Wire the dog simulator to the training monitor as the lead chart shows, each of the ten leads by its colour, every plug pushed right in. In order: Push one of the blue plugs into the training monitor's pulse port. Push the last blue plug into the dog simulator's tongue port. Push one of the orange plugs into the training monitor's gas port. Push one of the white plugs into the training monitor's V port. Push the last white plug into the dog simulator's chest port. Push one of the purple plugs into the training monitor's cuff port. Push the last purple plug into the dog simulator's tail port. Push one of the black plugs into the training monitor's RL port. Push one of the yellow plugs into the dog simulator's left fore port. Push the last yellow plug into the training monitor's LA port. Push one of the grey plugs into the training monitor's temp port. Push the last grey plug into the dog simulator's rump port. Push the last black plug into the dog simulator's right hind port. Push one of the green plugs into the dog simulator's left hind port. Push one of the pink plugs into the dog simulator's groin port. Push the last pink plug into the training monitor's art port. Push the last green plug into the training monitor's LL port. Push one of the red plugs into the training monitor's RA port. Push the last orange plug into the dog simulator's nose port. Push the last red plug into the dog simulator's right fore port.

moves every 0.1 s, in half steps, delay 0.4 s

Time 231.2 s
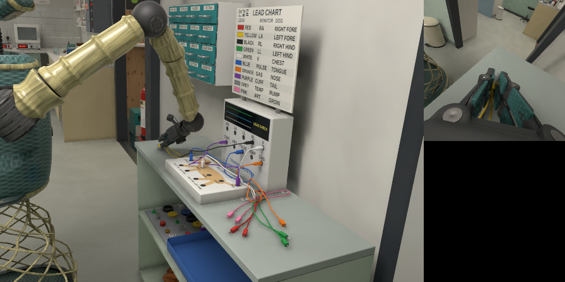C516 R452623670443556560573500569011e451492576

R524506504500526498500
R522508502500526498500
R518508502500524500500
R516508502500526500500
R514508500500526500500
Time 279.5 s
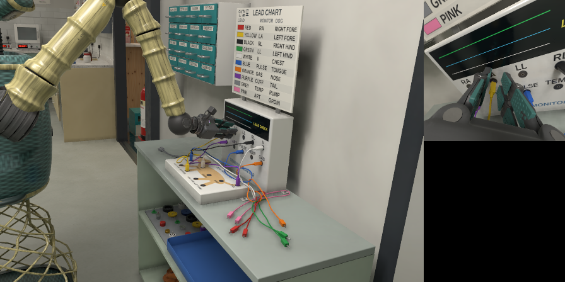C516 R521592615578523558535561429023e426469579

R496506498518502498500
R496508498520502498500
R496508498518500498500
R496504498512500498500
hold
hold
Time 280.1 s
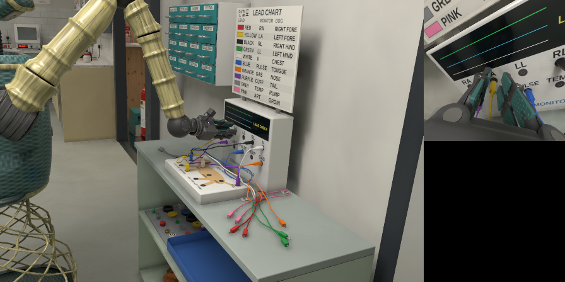C516 R521593614579517559534567434023e431471576

hold
R500498500500500498477
hold
hold
hold
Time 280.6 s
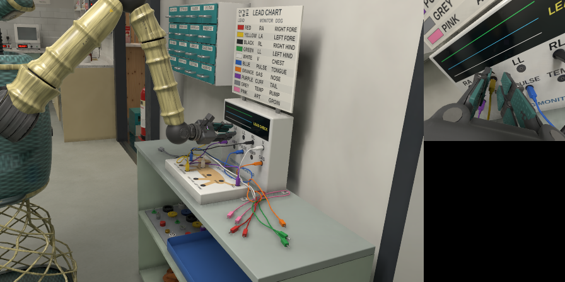C516 R520594614579513560535571439023e434473574

R500498502498498504500
R502498502496496508500e490488496
R502496502496494510500
R502496502496494510500
R502496500496494510500
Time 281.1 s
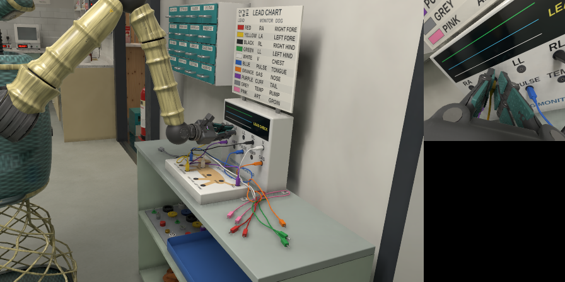C516 R520594614579513560535571439011e434473573

R502496500496494510500
R502496500498496508500
hold
hold
hold
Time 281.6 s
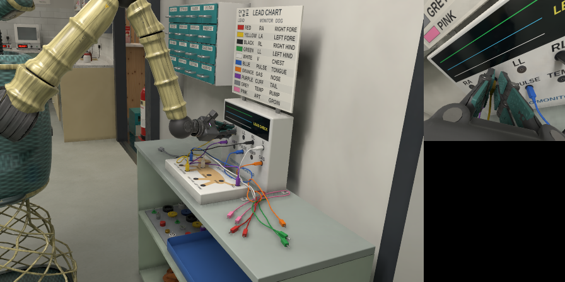C516 R521593614574523563531571437011e431468569

R502498504
R506498506
R510498508
R514500508
R518500510500500498500
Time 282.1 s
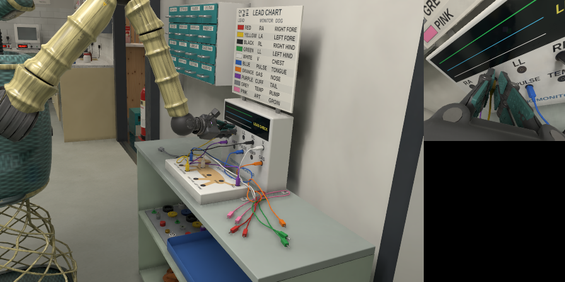C516 R521593614573525563530572437011e431468568

R522500512
R502502502500500500500
R500500502502502498500
hold
hold
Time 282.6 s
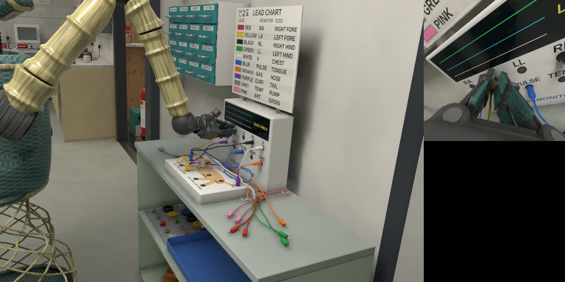C516 R521593614572527564530571437011e431468567

hold
hold
R498500504502506494500
R496502506504510490500
R496502506502506492500
hold
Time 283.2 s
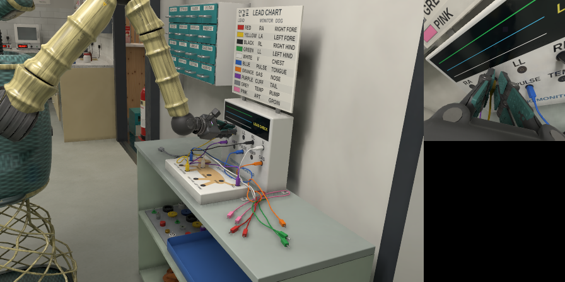C516 R521593614573526564530572437011e431468567

R500498502
hold
R500498502502500500500
hold
hold
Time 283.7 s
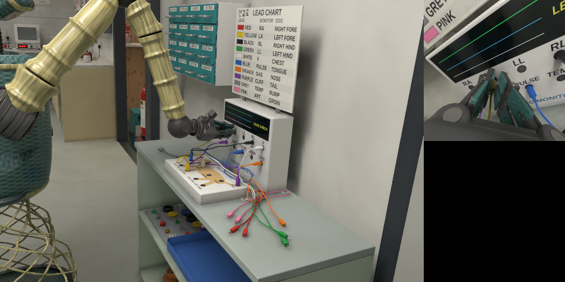C516 R521593614577521560530571436011e431469572

hold
R504498506
R508498508
R510498508
R512500510
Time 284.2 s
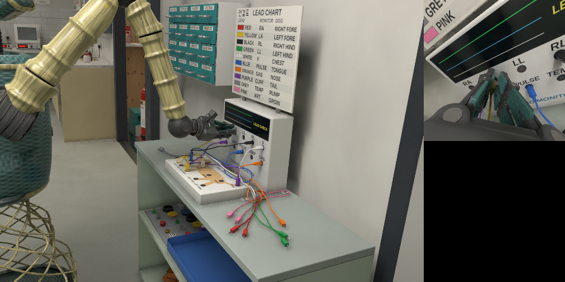C516 R521593614577521560530571437011e431469571

R514500510
R518500512
R516500512
R514498510
hold
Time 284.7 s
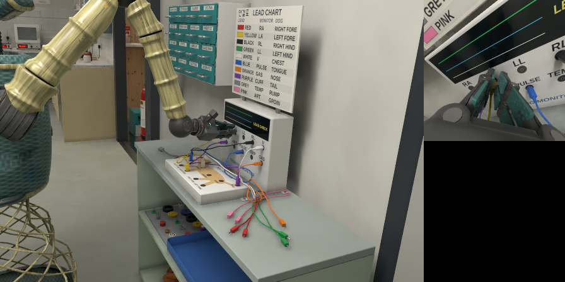C516 R521593614577522560530571437011e431469571

hold
R508498508
R502498504500500498516
hold
R500500502500500500500
hold
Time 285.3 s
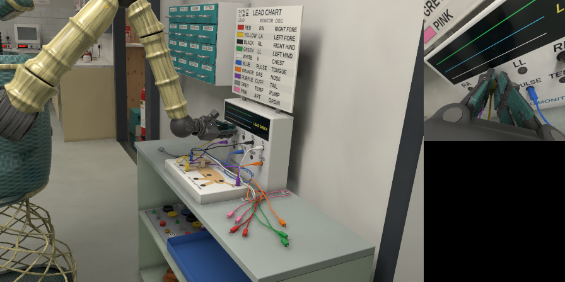C516 R522593615577522560530571437011e432470571

R498498496
R492498494e496498504
R486500494
R490500500
hold
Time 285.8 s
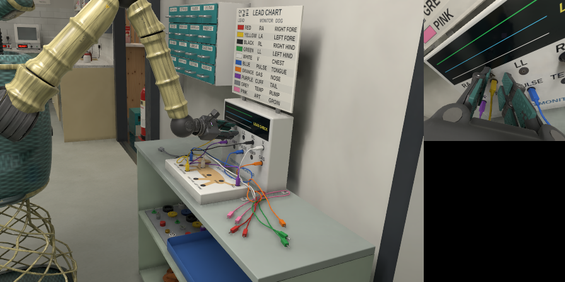C516 R522593615577522561530571437027e432470571

R500500500
hold
hold
hold
R482492492
R462480483
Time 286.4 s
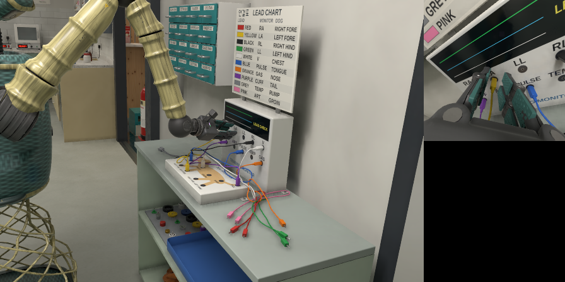C516 R521593614577522561530571437027e431469572

R442462481496492498500
R432448487492482498500e443450467
R438440503488468496500e439448459
R450434521484456492500e445454451
R461436533482452490500
R467438543482452490500
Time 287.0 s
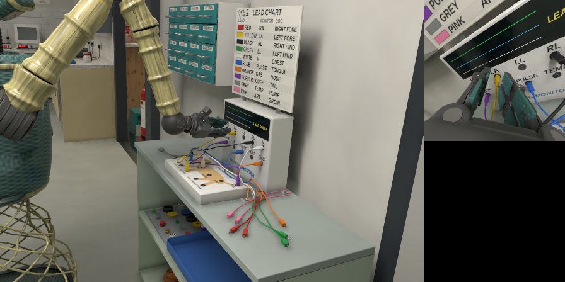C516 R511587611574522563533570436027e422461566

R463448553482452490500
R455462557482452488500e474486494
R447484559484452486500e488496512
R443506557486452484500e502506520
R441522553488450484500e512512528
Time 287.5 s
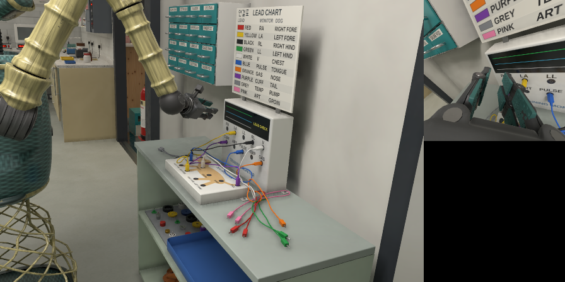C516 R498570619546528584563557446027e409451556

R441530551488450484500e517516534
R441536549488452482500e519518540
R439542545490452482500e521522544
R441548541492452480500e521526548
R443550541492452480500
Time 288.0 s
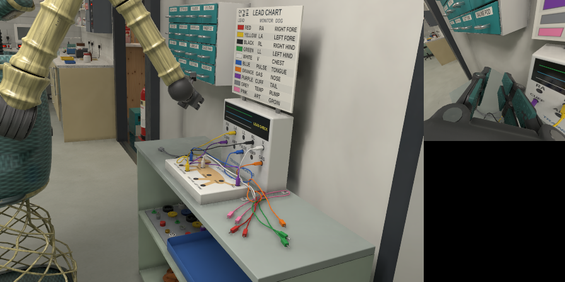C516 R485569633514536592586541471027e408451560

R441550541492452480500
R443550541494452480500
R445550539496454480500e509530560
R445554539496454478511e503532566
R443560543498454478500e503536564
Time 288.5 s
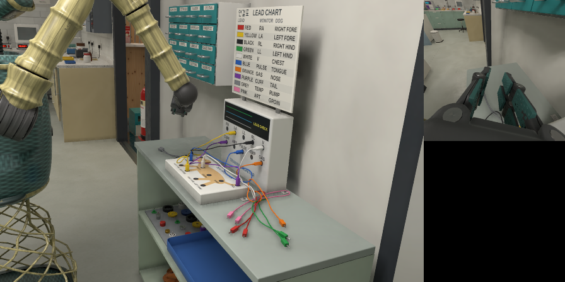C516 R467582646477546586597521515027e413459575

R447564545500460482524e505540564
R459576549500476490500e531542538
R471582554498490496504e556548515
R493580548500498498500e556554519
R509572540e544554529
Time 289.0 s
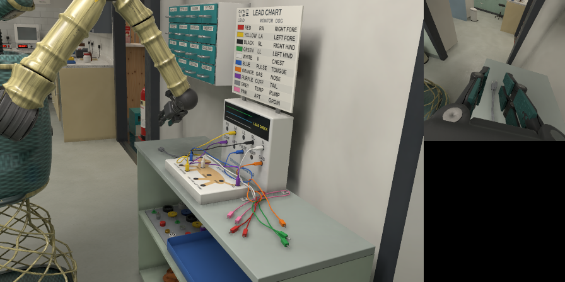C516 R451598658453555569583503555042e415468593

R516552526e532544524
R518536512
R512522504
R504514502
R500506500
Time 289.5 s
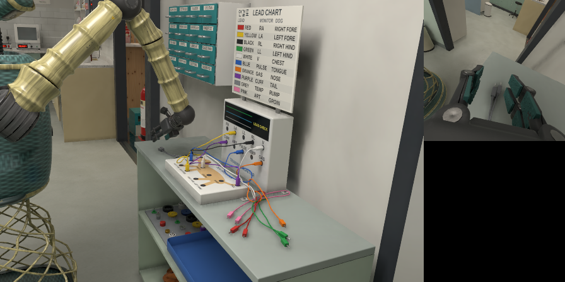C516 R448617670449557565579500562054e426480598

hold
hold
hold
hold
R494502516494504496463
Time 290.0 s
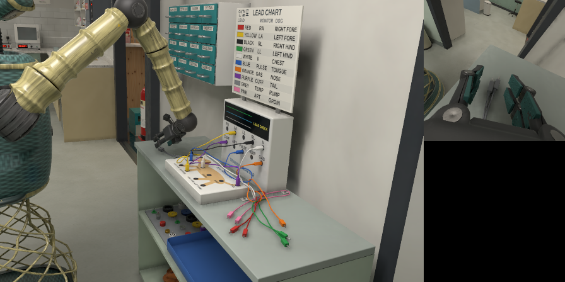C516 R450623671450557565579500561054e431485600

R488506530488508494500e476490514
R483506538486510492500e484488502
R485504534488510492500e490486496
R487504532488510492500e490488496
R485504536488512492500e490490498
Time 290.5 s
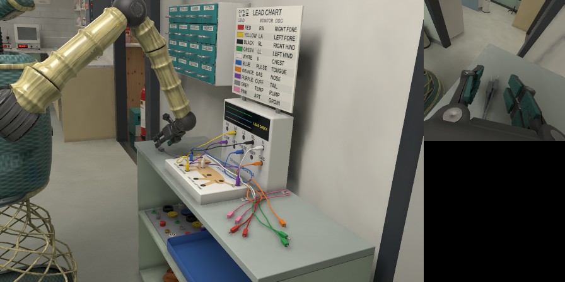C516 R449624675453561564581501559035e428484602

R485504536488512492500e488492502
R486504532488510492500e488492504
R492504518492506494500e492496504
R498500506
hold
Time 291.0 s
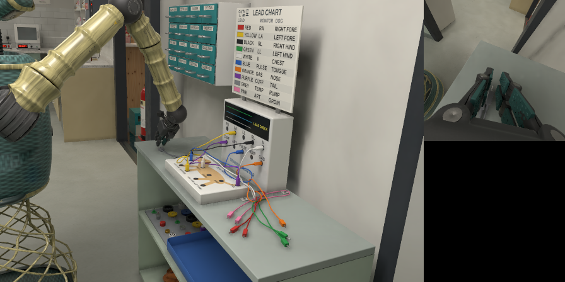C516 R445625684463571561586501551017e426482601

hold
hold
R498504500
R498508500
R500510500
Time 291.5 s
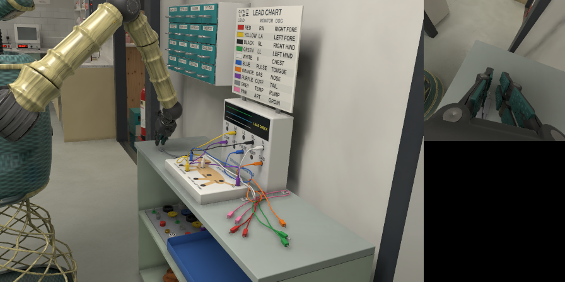C516 R444626687468575558588500548017e424481602

R500510500
R500510500
R500510500502500500500
R500508500
R500508498
R500500500
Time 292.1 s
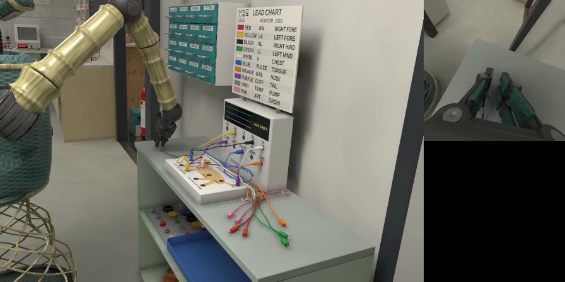C516 R444628687468575558588500548017e425482602

hold
hold
hold
hold
hold
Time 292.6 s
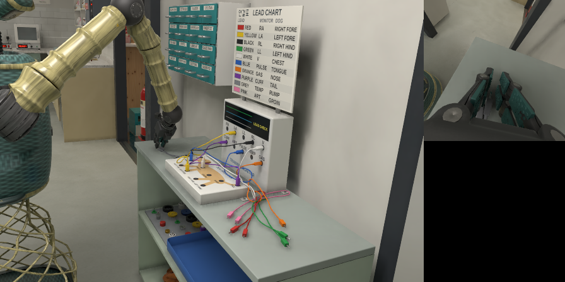C516 R444629687468574559588500548017e427484602

R500500500500500500483
hold
hold
hold
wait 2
R510498500500512500500
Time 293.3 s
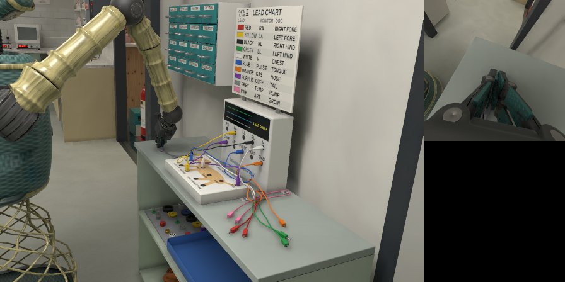C516 R444629687468574559588500548002e427484602

R520498500500524500500
R522498500500528500500
R524498502500528500500
R524498502500528500500e508496484
R524498502500528500500e506496486
R524496502498530498500
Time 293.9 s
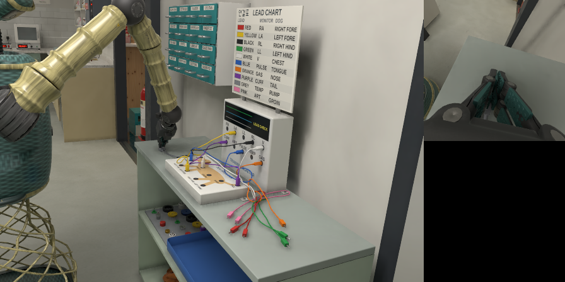C516 R447629687477574563594500535002e429483598

R524498500498530500500
R524498500500528500500
R524498502500528498500
R524498502500528498500
R522498502500528500500
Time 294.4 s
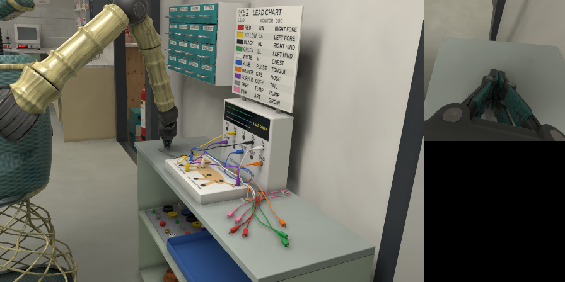C516 R453628688493575566599500510001e431482595

R514500502500516500500
R506502500500506498519
R500502500
hold
hold
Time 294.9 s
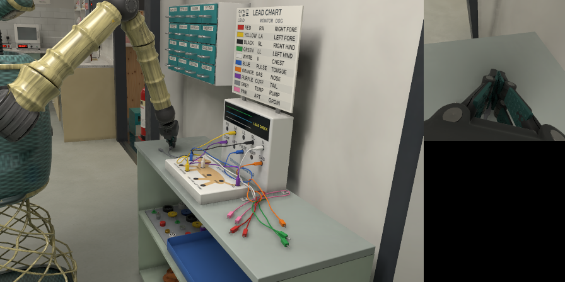C516 R460628688510575566599501485001e422480603

R500500498502500500500
R496498490510500498500
R494494482518500498500e502500500
R496492480522500496500e522504484
R500494478524500496500e522508486
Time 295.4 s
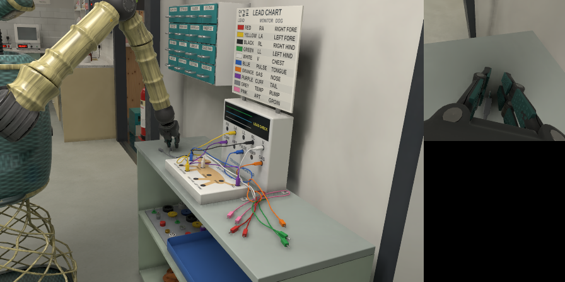C516 R460629688511574566599500484025e420480605

R498494478524500496500e518512494
R496492480524500494500
R496492478524500494500
R496494478524500496500
R494494478524498496500
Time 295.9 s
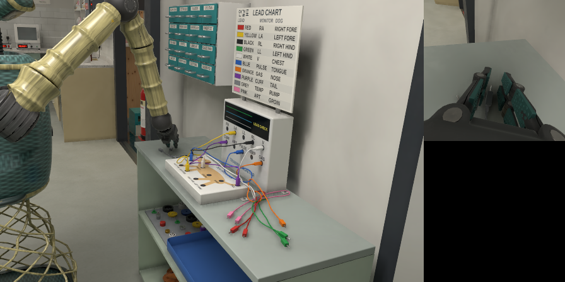C516 R459627682513559580599500484025e422481603

R496494480522498496505
R498496488514500498500
hold
hold
hold
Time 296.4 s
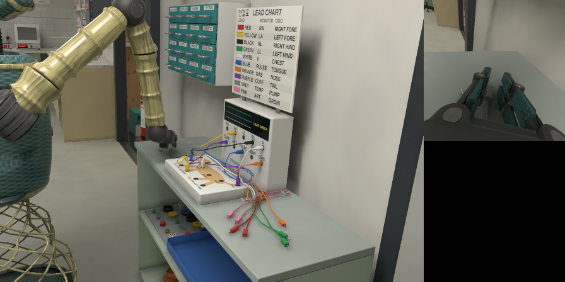C516 R458625676515540591599500484025e431485600

hold
hold
hold
R498502500500500500493
R498504498502498500500
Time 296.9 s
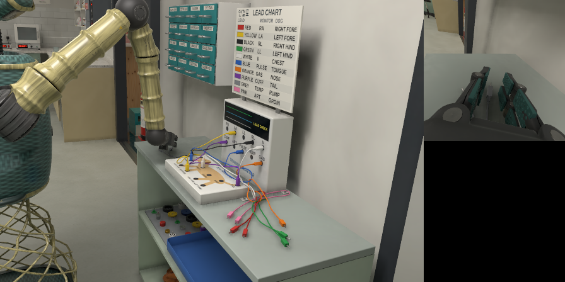C516 R458625676515538591599500484030e432486600

R498504498
R498506498502498500500
R498506498
R500508498500498500500
R500510500
R498510500
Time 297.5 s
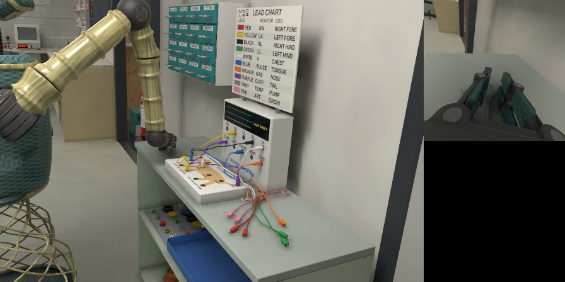C516 R458625676514537592599500485023e433487599

R498508500
R500508500
R500510500
R500510500
R500508500
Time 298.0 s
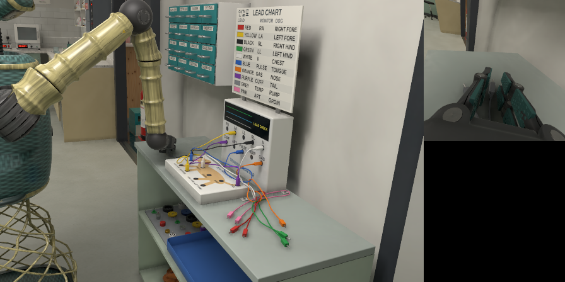C516 R458628675513536592599500486023e435489600

R500500500
hold
hold
hold
hold
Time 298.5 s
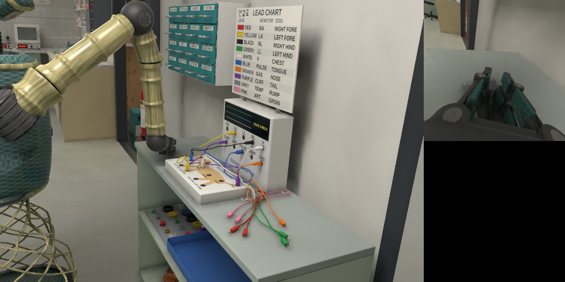C516 R458629675513536592599500486023e436491600

hold
R500500500500500500477
hold
hold
hold
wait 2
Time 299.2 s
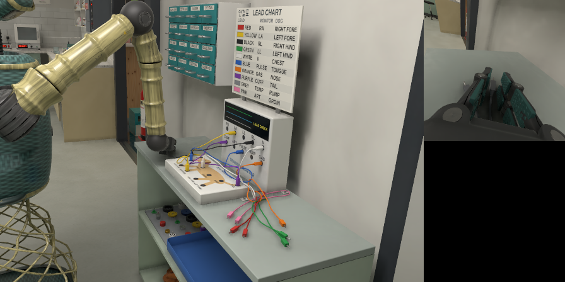C516 R458629675513536592599500486011e436491600

R486482502
R478462500
R486436490502504502500
R504418478504508506500e473436448
R537418465508514510500e487440430
R561426453510520514500
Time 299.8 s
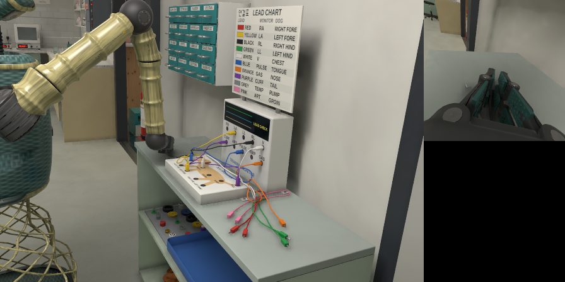C516 R455625675513536592599500486011e433487599

R569438443512522516500
R565442433512524516500
R559446425512524516500e507468408
R553450419512522516500e503470406
R545454413512522514500e502474402
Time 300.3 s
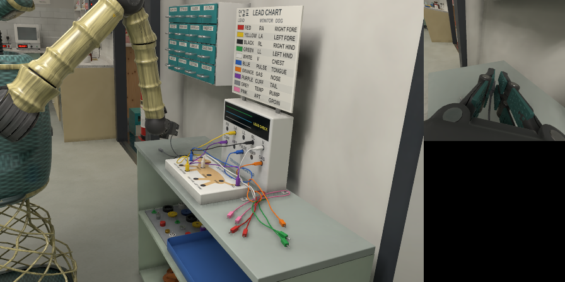C516 R466605665523532592595512472011e432473579

R541456409512522514500e498476400
R536460405512522516500e494478398
R533462405512522516500
R534466403512522516500
R536470403512520516500
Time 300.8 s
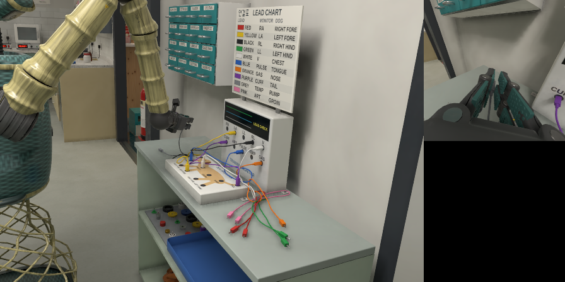C516 R479593644537527589585528456011e433466557

R540478401512520516500
R544488401514522516500e491504406
R547502405514522516500
R551514409512522514500
R557532413514520516500
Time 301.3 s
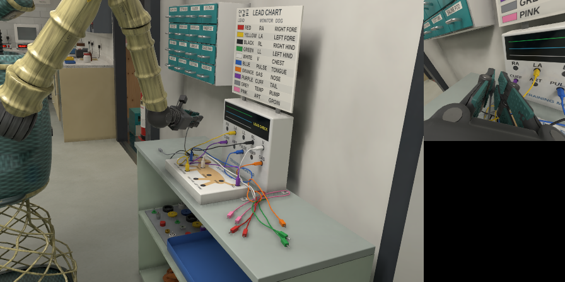C516 R489583616551524583569547445011e430462526

R559546421514520516500
R563558431514520516500
R563564441514520516500
R567564451512520514500
R571562463510516512500
